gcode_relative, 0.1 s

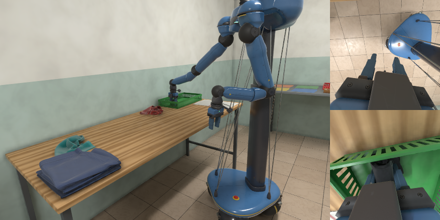R 488 -623 28, 2 -1 -100, 76 -65 2, 40. L 273 225 73, 7 -11 -99, -81 -58 1, 45. Base. Camera 565 1399 505, 1 -97 -26, -100 1 -5

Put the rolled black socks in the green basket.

T1 G91 G1 X0.3 Y-0.6 Z0.0 A0.0 B0.0 C0.0 S40.1
